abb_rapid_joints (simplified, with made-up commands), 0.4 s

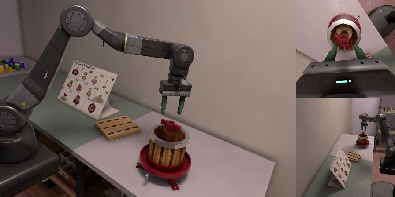R joints 44 41 53 0 86 87, 451 -462 291, 0 1 -100, -76 65 0, 57. Torso joints 452. Base. Camera -235 -815 643, 76 52 -38, 60 -79 11
MoveAbsJ [43.7,41.1,52.7,0.3,86.4,87.0], v10, fine, tool0;
g_MoveTo 56.6;
Set_torso [452.3];
Set_base [0.0,0.0,0.0];

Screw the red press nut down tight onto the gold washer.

MoveAbsJ [42.8,31.1,62.6,0.3,86.7,87.8], v200, fine, tool0;
g_MoveTo 109.6;
